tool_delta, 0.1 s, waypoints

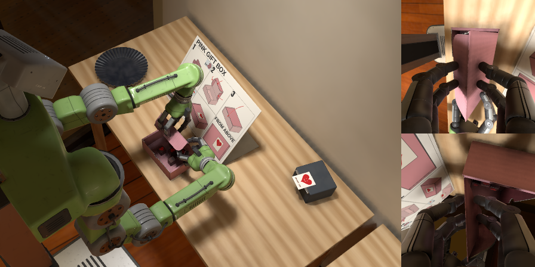R 34 1441 906, -41 50 76, -76 28 -59, 14, tips 18 -14 145, 18 17 145, -18 22 145, -18 -12 146. L -30 1392 952, -23 96 -19, 74 29 60, 32, tips 18 24 146, 18 -24 147, -18 -24 147, -18 24 146. Base. Camera 1547, 4 83 56, 100 -5 0

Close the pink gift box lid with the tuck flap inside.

R500503487499500501518t500490501i500506501m500513502r500485500 L500501500500500500484t500495499i500510498m500511497r500490498 B500500500
